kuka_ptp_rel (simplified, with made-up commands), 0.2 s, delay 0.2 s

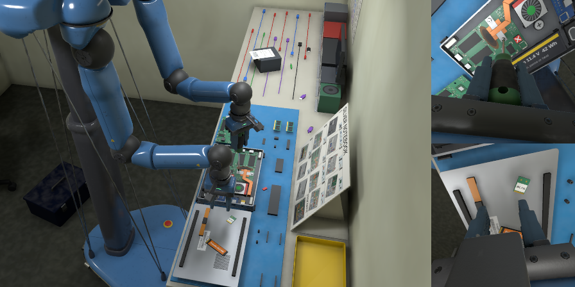R joints 5 0 105 0 -105 -95, 434 -248 110, 0 0 -100, 100 -1 0, 44. L joints -30 15 98 0 -112 162, 457 -2 171, 0 -1 -100, -74 -67 0, 33. Torso joints 834. Base. Camera 618 -1194 1259, -15 73 -67, 98 19 -1

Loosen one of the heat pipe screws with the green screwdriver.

L: PTP_REL {A1 0.07, A2 0.17, A3 -0.31, A4 -0.05, A5 0.13, A6 -25.63}
L: GRIP(24.0)
